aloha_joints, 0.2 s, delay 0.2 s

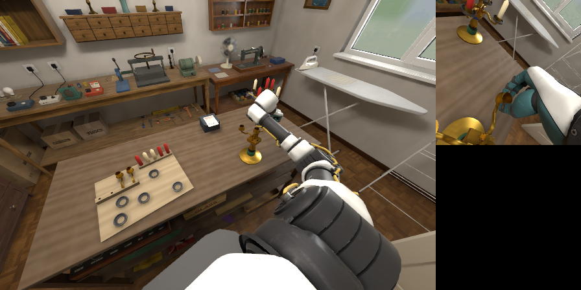R joints 11 58 89 18 -93 80, 397 -656 202, 4 -4 -100, 8 -100 4, 19, tips 16 29 126, 21 65 128, 4 62 127, -10 40 66, -21 39 60. Torso joints 442. Base. Head -37 46. Camera 55 -56 696, 55 -42 -72, -61 -79 0
[0.196, 1.008, 1.546, 0.316, -1.619, 1.401, 0.20, 0.016, 0.029, 0.126, 0.021, 0.065, 0.128, 0.004, 0.062, 0.127, -0.010, 0.040, 0.066, -0.021, 0.039, 0.060, 0.442, 0.000, 0.000, 0.000, -0.653, 0.800]

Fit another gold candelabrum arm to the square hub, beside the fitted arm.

[0.191, 0.996, 1.538, 0.306, -1.608, 1.402, 0.05, 0.017, 0.055, 0.118, 0.020, 0.052, 0.124, 0.004, 0.052, 0.123, -0.010, 0.040, 0.066, -0.021, 0.039, 0.059, 0.442, 0.000, 0.000, 0.000, -0.652, 0.800]
